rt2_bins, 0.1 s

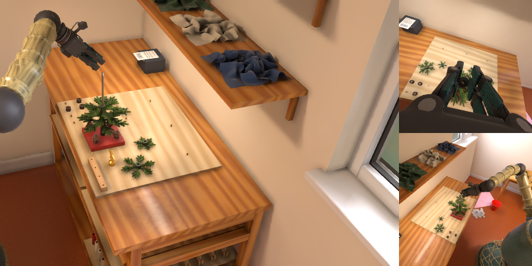R 705 104 1195, 68 18 -71, 26 -97 0, 21. Camera 700 -1456 2084, 21 77 -61, 98 -18 12

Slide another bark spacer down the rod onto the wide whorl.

0 133 127 127 128 128 128 255
